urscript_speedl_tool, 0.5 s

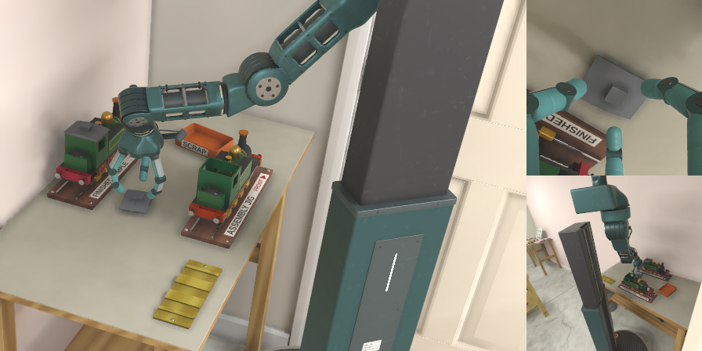R -161 964 1467, -1 100 -1, -12 -1 -99, 63, tips 0 -40 153, 34 19 153, -34 20 153. Base. Camera 1013, 7 52 85, 99 -12 0

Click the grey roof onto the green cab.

speedl(in_tool([-0.001, 0.000, 0.007, 0.01, 0.02, -0.03]), a=5)
rq_move(147)
set_thumb([0.000, 0.000, 0.000])
set_index([0.000, 0.000, 0.000])
set_middle([0.000, 0.000, 0.000])
set_base([0.000, 0.000, 0.000])
